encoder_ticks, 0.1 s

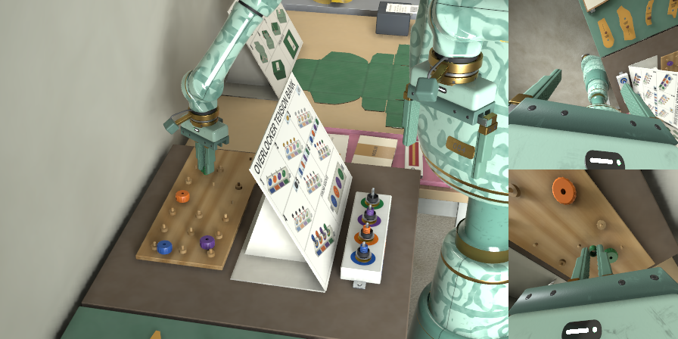R joints 24 72 -74 65 106 -45 -6, 250 -600 49, -1 -1 -100, 9 -100 0, 15. L joints 115 35 -103 111 -103 102 -139, 389 133 467, 0 0 -100, 0 -100 0, 110. Torso joints 548. Base. Camera 1264 729 1080, -56 -64 -53, -75 66 -1
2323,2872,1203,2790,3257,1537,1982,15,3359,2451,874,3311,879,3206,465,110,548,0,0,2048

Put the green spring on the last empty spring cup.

2375,2918,1204,2908,3198,1470,2120,9,3359,2451,873,3310,879,3206,464,110,548,0,0,2048
